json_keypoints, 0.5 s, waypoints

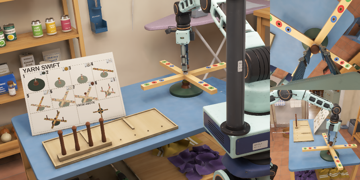R 700 0 958, 0 0 -100, 86 -51 0, 36. Camera -1073 648 1677, 89 -19 -40, -25 -96 -9
{"arm": {"points": [699.2, 0.0, 1077.6, 675.7, 14.0, 957.5, 723.6, -14.6, 957.7]}}

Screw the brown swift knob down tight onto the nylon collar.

{"arm": {"points": [697.7, 2.0, 1076.5, 688.9, 22.7, 956.4, 708.2, -19.2, 956.7]}}
